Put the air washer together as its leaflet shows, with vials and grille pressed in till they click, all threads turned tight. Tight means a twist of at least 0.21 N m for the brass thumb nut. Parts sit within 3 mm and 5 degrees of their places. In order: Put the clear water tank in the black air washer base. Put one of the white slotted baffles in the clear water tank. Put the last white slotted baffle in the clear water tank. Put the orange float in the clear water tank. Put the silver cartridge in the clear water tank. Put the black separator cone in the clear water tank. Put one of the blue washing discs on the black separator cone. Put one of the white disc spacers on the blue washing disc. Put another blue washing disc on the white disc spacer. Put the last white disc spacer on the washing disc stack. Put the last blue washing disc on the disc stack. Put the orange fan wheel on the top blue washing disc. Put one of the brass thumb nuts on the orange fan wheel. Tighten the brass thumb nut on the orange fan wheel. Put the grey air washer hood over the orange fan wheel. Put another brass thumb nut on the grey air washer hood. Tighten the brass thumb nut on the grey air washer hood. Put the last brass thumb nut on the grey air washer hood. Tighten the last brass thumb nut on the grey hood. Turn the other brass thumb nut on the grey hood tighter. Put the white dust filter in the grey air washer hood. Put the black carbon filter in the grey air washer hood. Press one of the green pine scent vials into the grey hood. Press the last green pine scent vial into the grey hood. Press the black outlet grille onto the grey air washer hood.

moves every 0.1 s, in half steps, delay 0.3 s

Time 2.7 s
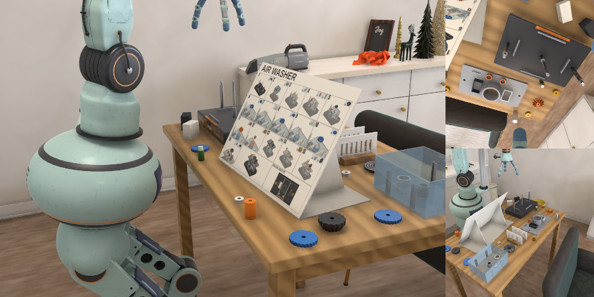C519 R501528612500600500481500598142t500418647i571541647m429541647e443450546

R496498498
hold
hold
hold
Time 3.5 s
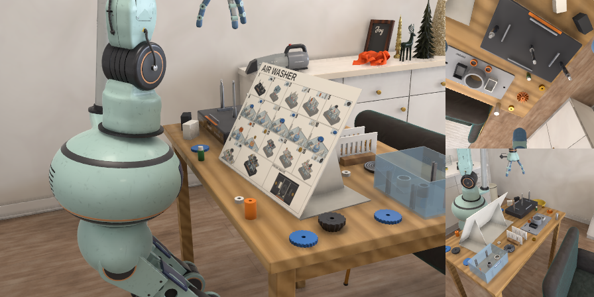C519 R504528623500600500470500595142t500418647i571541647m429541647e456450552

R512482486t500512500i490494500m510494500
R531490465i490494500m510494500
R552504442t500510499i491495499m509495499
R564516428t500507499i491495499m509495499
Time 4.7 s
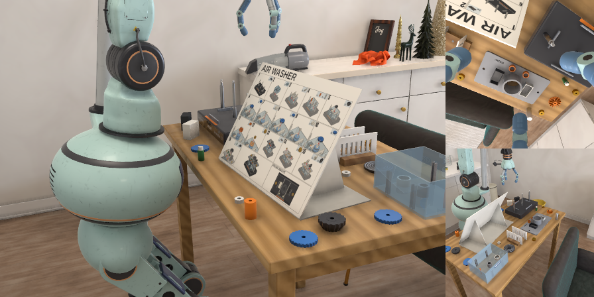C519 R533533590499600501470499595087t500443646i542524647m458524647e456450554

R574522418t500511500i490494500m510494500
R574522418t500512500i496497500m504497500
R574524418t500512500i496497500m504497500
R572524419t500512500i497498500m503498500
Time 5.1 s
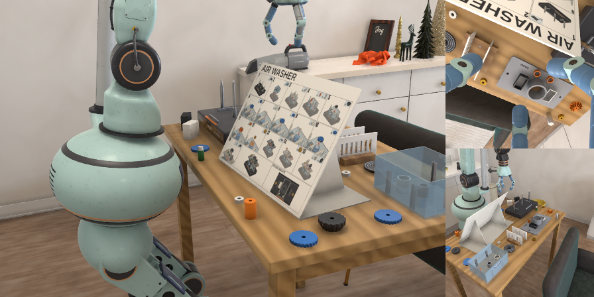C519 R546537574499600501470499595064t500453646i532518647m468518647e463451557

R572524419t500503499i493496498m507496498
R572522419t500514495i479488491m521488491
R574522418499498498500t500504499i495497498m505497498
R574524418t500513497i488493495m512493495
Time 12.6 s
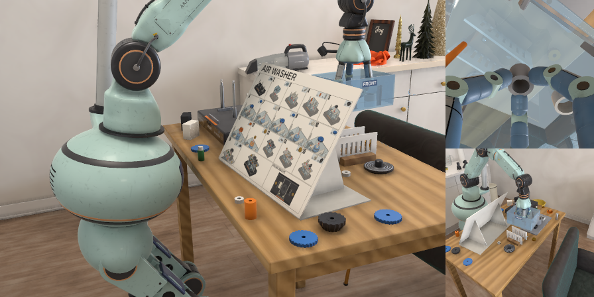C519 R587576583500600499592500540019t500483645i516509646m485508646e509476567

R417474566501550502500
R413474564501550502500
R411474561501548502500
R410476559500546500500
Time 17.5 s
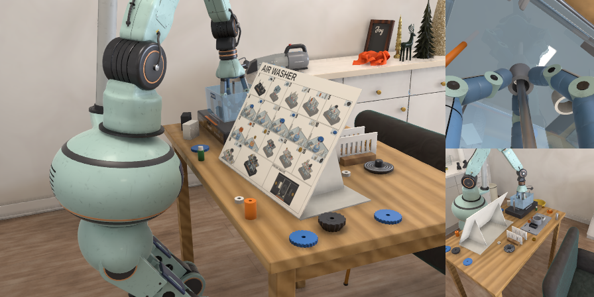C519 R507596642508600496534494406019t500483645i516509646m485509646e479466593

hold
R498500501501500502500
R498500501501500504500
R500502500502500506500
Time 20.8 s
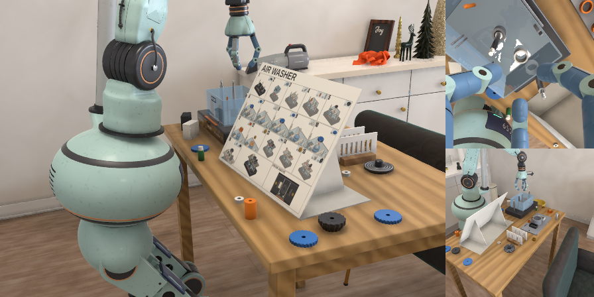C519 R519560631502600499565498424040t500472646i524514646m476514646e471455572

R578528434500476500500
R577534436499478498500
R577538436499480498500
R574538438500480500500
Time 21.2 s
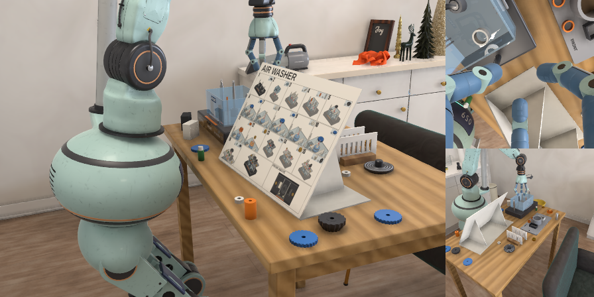C519 R534563619501600499577499436040t500472646i524514646m476514646e475456570

R574538435500480500500
R575536437499480498500
R574538438499480498500
R574538438499480498500
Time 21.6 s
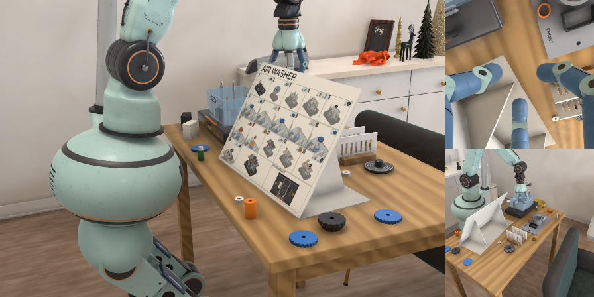C519 R550571605500600500586500449040t500472646i524514646m476514646e484460570

R575538437500480500500
R577538436500480500500
R572538439499480498500
R562538446499482498500
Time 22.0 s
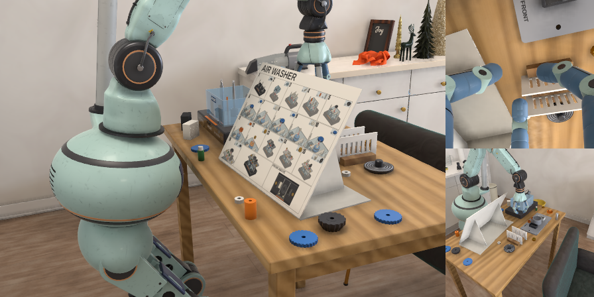C519 R566579591500600500593500462040t500472646i524514646m476514646e496466569

R546534461499486498500
R526530478499490498500
R510522493499494498500
hold
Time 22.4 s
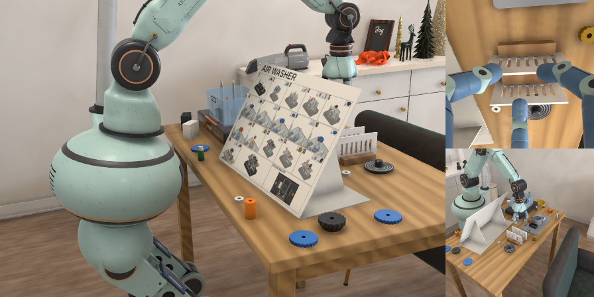C519 R580587578499600500597501475040t500472646i524514646m476514646e508475566

hold
hold
R500500500
R501506502t500503500i496498500m503498500
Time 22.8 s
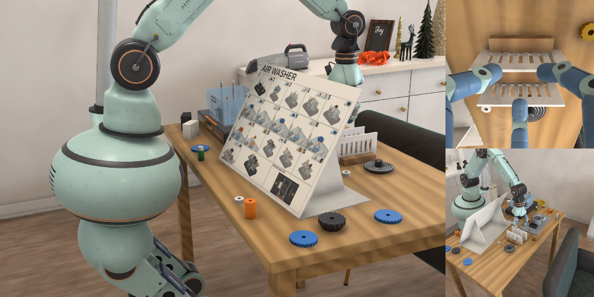C519 R583591577500600500598500479040t500472646i524514646m476514646e512479565

R503516500
R504528502t500503500m503498500
R501536502t500499501i499499500m501500500
R501538502t500505498i492495496m508496497
R500532500t500502500i500499500m502499500
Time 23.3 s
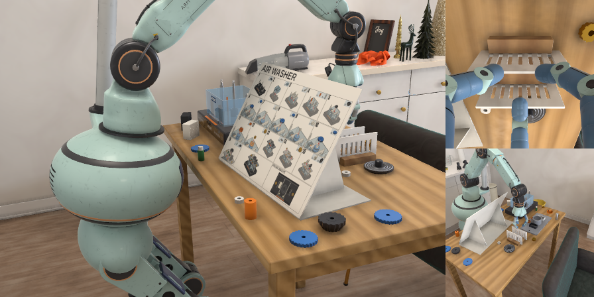C519 R583593577500600500598500479034t500474646i521512646m478513646e513480566

R500522500t500507497i491495496m509495496
Rt500500502i503502502m498501502
Rt500504499i494497498m506496498
Rt500496501i504503502m496502502
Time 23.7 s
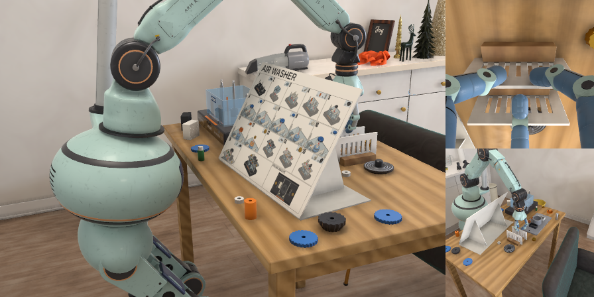C519 R583600577500600500598500479026t500477645i517509645m482511645e516483566

Rt500498501i504502502m496502502
Rt500502501i500500502m500500502
Rt500503501
Rt500504500i496498500m504497500
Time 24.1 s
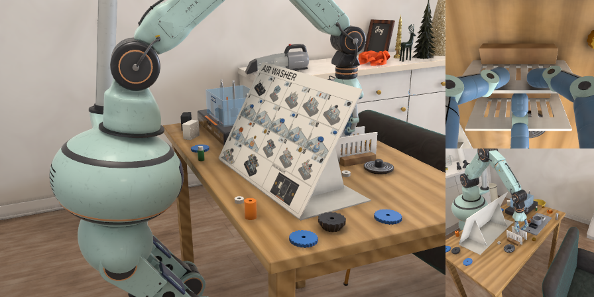C519 R583601577500600500598500479023t500478645i516509645m484509645e516484566

Rt500505500i496497500m504497500
Rt500505500i496497500m504497500
Rt500505500i496497500m505498500
Rt500505500i495498500m505498500
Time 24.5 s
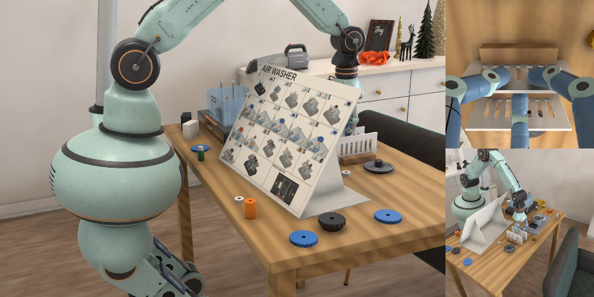C519 R583601577500600500598500479020t500481647i515509647m485509647e516484566

Rt500505500i495498500m505498500
Rt500505500i495498500m503498500
Rt500505500i499500499m500500499
Rt500506500
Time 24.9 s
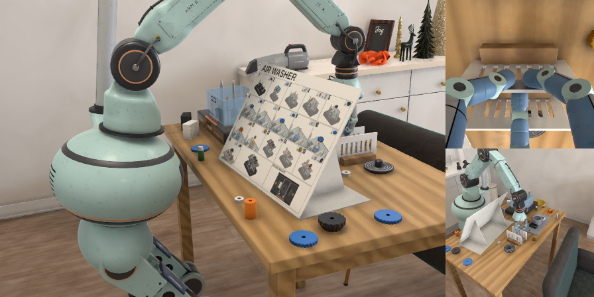C519 R583601577500600500598500479009t500487647i511506647m489506647e516484566

Rt500504499i498499499m503498498
Rt500504497i493496497m509494496
Rt500507495i488493494m515491493
Rt500510494i485492491m517489490
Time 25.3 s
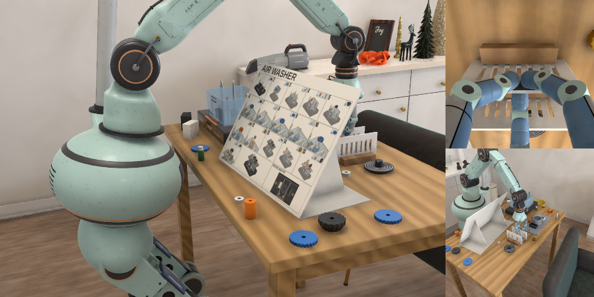C519 R583601577500600500598500479005t500492647i509505647m489507647e516484566

Ri487494492
R500494500t500510494m516491490
R500482500
R498462501
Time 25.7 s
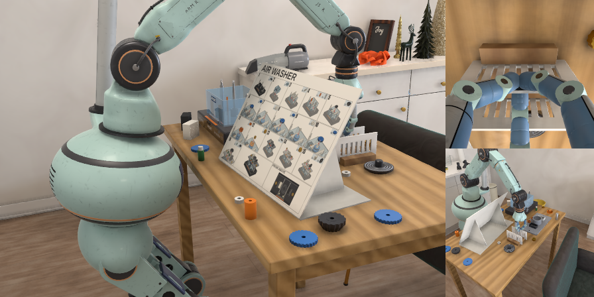C519 R583601577500600500598500479001t500492646i506503646m490506647e516484566

R497436502
R484428519500498500500
R465432546500494500500
R450448567501494502500i487496493m515490491
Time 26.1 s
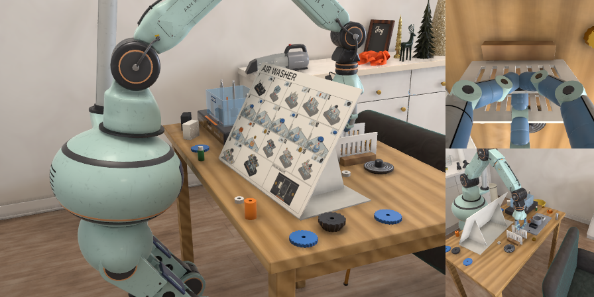C519 R583595577500600500598500479001t500492646i506502646m491506647e513480566

R443460577501494502500
R440466580500492500500
R438468581500492500500
R437470579501492502500
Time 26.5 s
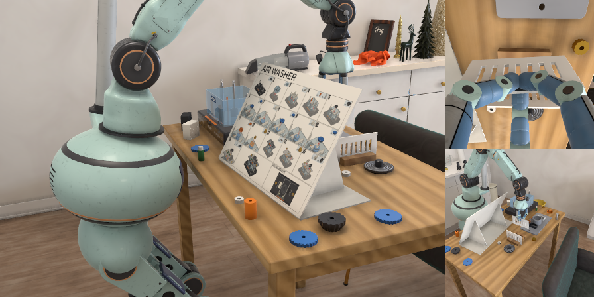C519 R577583586500600500598500482001t500493646i506502646m491506647e505473568

R436470575501492502500
R432468573501492502500m515489490
R430468570501492502500
R426468568501492502500
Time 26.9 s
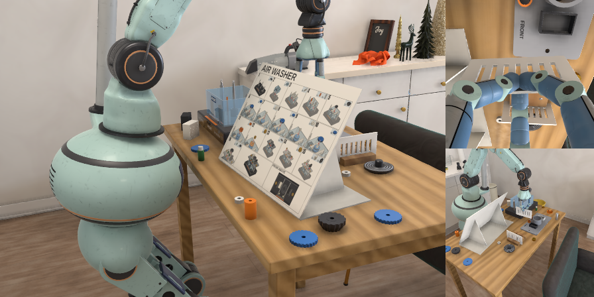C519 R563576603501600500599499488001t500493646i506503646m491506647e495467573

R424468562501494502500
R419468555500492503500
R412468545498492501500
R406470535500492500500
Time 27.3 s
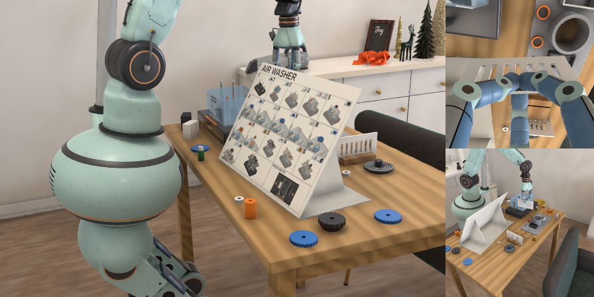C519 R548569619501600500600499494001t500492646i506503646m490505647e486462575

R401474524501492502500
R408490513501492502500
R420512510501492502500t499509495i486497493m515489490
R443528507501492502500
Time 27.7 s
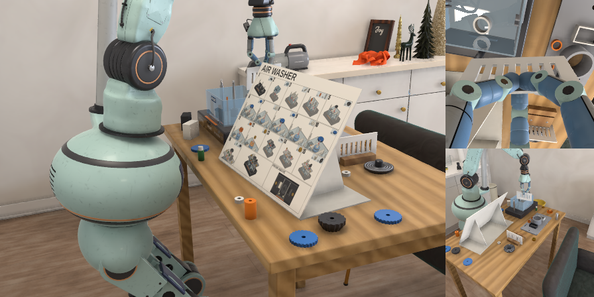C519 R526561630501600499600499500001t500492646i506503646m490505647e473456573

R471532504500494503500
R491524502
hold
hold
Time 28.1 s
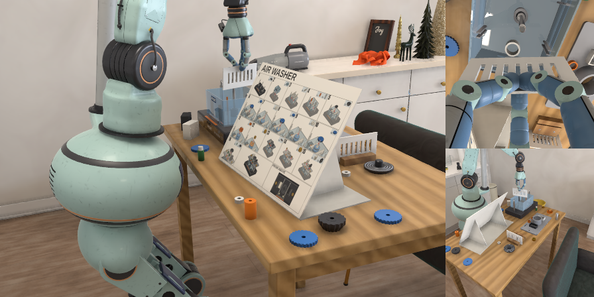C519 R511564632501600500600499506001t500492646i506503646m490505647e470455572

hold
R500500500499500498500
R501504502496500495500
R500506503495500494500
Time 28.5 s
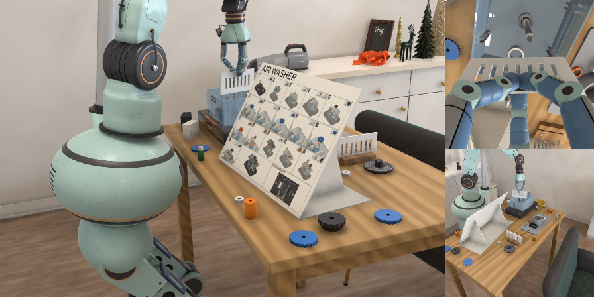C519 R511566632500600499600500507001t500492646i506503646m490505647e470455572

R500506503494500492500
R498506501495500494500t500510495i487493492m516491491
R498508501
R500510500
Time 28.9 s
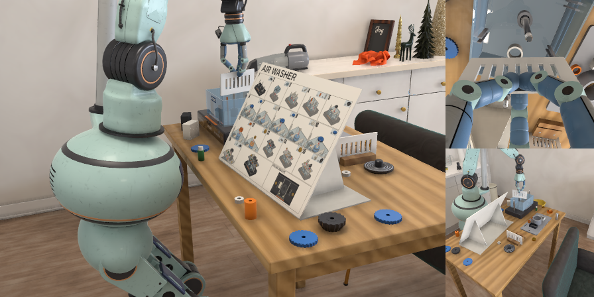C519 R511567632503600497600497507001t500492646i506503646m490505647e470455573

R502512499503504500500
R502510496506510501500
R502508496507514502500
R502508496508518504500
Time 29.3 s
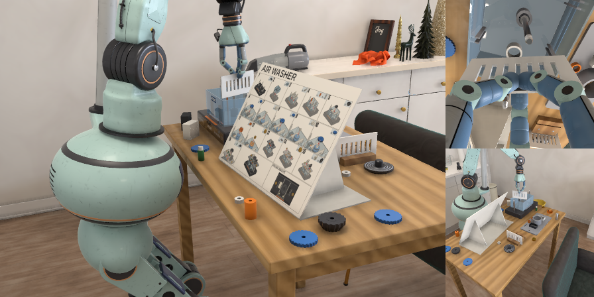C519 R511569633506600495600495507001t500492646i506502646m491505647e471456575

R502510496508518504500
R502510493508518504500
R502510493509518506500
R502510496508516504500
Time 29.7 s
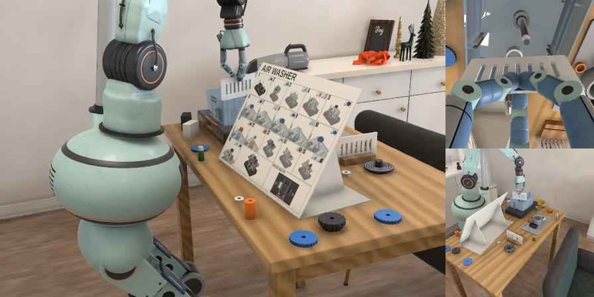C519 R511571632503600500600497495001t500492646i506502646m491505647e471456573

R502510496505514504500
R500508497504510502500
hold
hold
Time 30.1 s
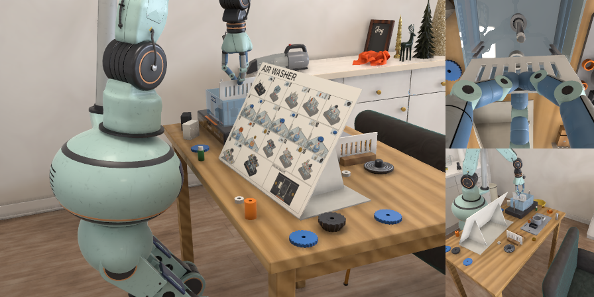C519 R512573631500600506598501482001t500492646i506502646m491505647e472456573

hold
R500500500498502501500
R503502500500506503500
R503504500500506503500
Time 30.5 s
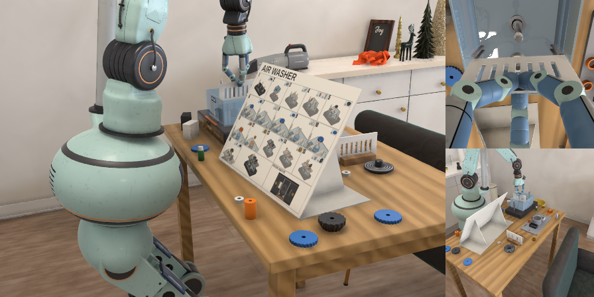C519 R512574631500600507598501479001t500492646i506502646m491505647e472456572

R502504499
hold
R500502497
Ri487494492m515490490
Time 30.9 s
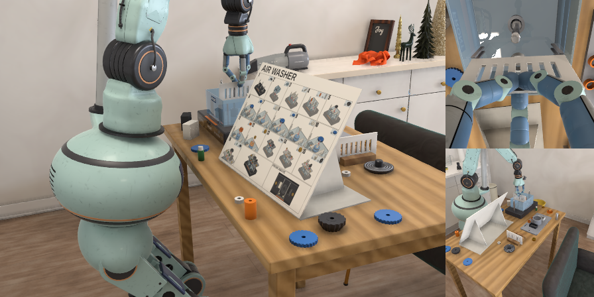C519 R512575631499600507597503476001t500492646i506502646m491505647e473456573

R500502497
R500500497
R500500497
R500500497497500500500
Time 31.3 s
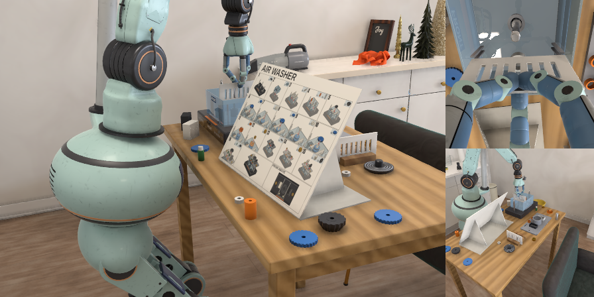C519 R512575630499600507597503476001t500492646i506502646m491505647e473456573

R500500500
R498502504494500499500
R498504507490500497500
R498504511488500494500
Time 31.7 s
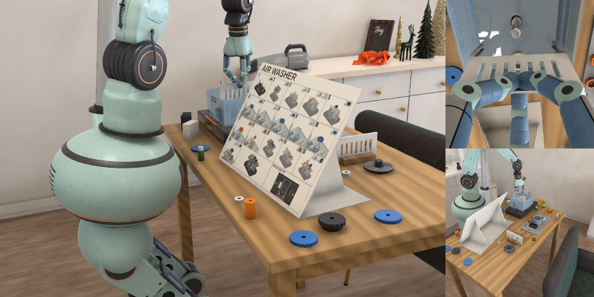C519 R512575630499600506597502476001t500492646i506502646m490505647e473456573

R497506512489500496500
R497506510490500497500
R499502506493500498500
hold
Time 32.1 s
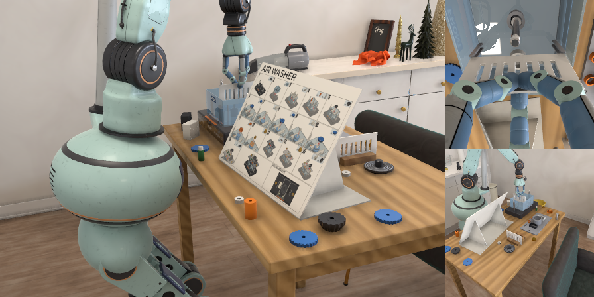C519 R512576632502600498597498476001t500492646i506502646m490505647e474458577

hold
hold
R500514500497500500500
R498528501
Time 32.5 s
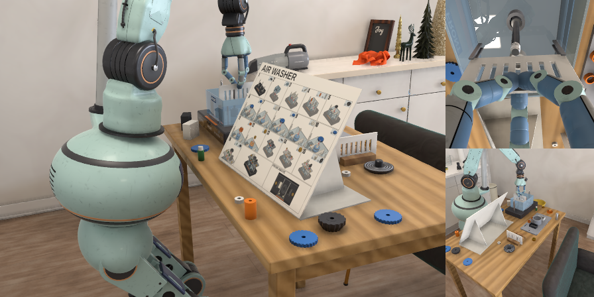C519 R511577632503600495597496476001t500492646i506502646m491505647e474458579

R500540503497500500500
R498544501496500501500
R498540501497500500500
R500530500
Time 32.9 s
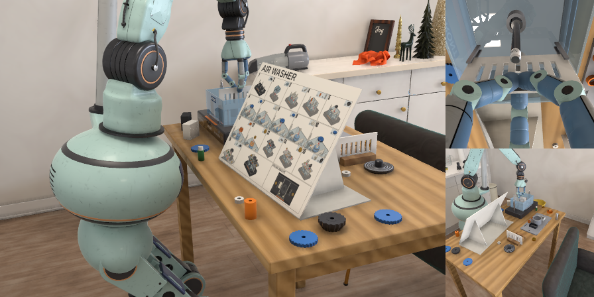C519 R511581632503600493597496476001t500492646i506502646m491505647e475459581

R500516500
hold
hold
hold
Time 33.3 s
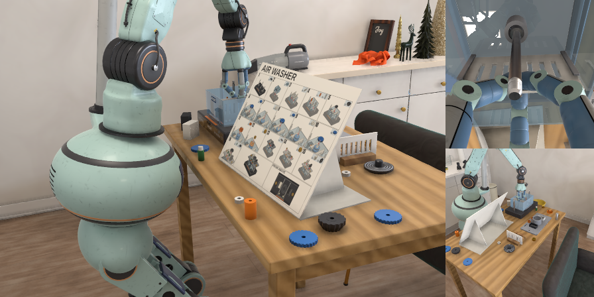C519 R511588632503600491597495476001t500492646i506502646m491505647e478463586

R500500500t500506497i493497496m507495496
Rt500499500i499500500m501500500
Rt500498500i502501500m498501500
Rt500496500i504502500m497502500
Rt500490500i510507500m492505499
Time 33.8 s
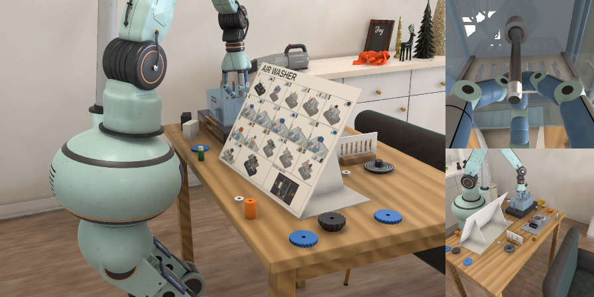C519 R511589632503600492597495476001t500492647i507502646m490505648e479463586

Rt500487500i512509500m491505499
Rt500492500i508507501m494504499
Rm498501500
hold
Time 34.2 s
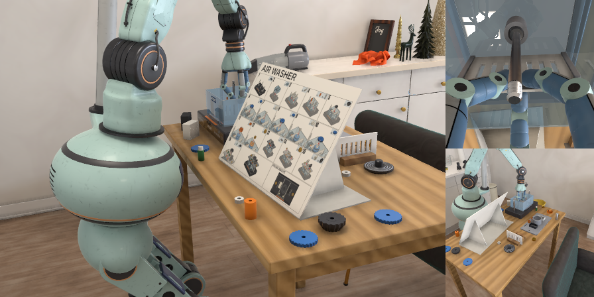C519 R511589632503600491597495476015t500484647i513505646m485508647e479463586

Rm501500500
R500494500
R500482500
R502460499
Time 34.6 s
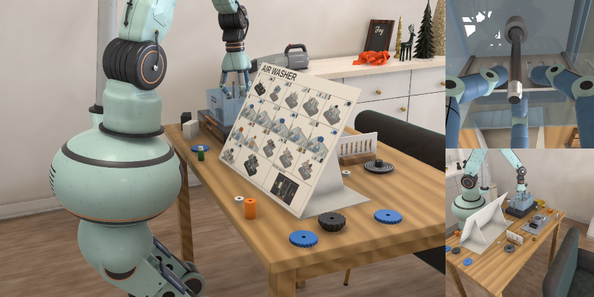C519 R511589632503600491597495476027t500478647i518511647m481511647e479463586

R502436496
R520436480
R551458455
R572486436
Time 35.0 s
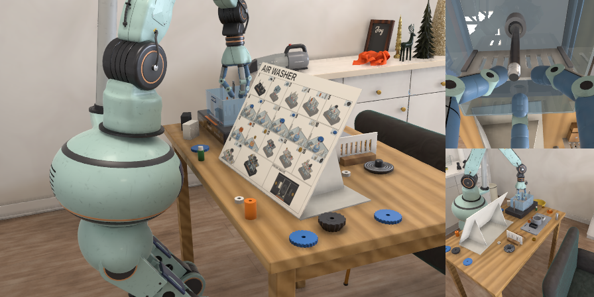C519 R511582632503600492597495476027t500478647i518511647m482511647e477461584

R579504429501500502500
R581512428
R579516429502498499500
R579518429503498500500
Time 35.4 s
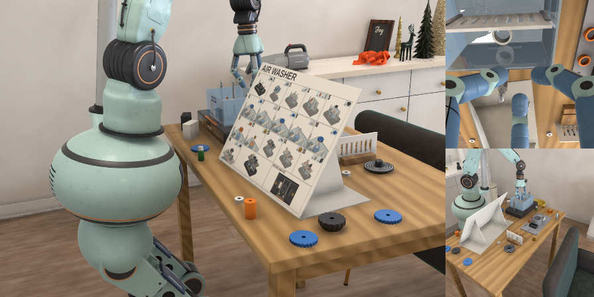C519 R523575622502600492597496476027t500478647i518511647m482511647e476458576

R581516428
R579514429502498499500
R578516430502498499500
R579516429503500500500
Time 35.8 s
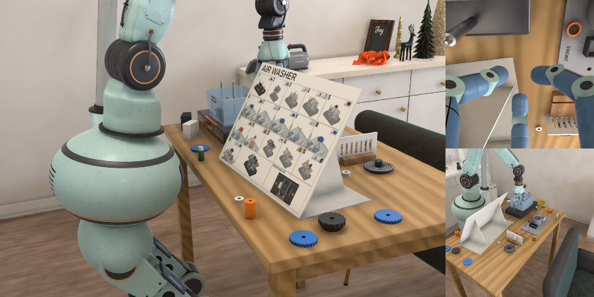C519 R542578604501600495597498477027t500478647i518511647m482511647e484460572

R579516429503500500500
R579516429
R578516430502498499500
R578516430503498500500
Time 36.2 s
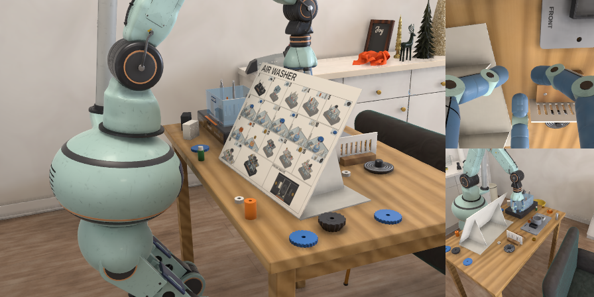C519 R557581591500600497597499477027t500478647i518511647m482511647e491463569

R579514429
R574516432502500499500
R568518440
R551522455
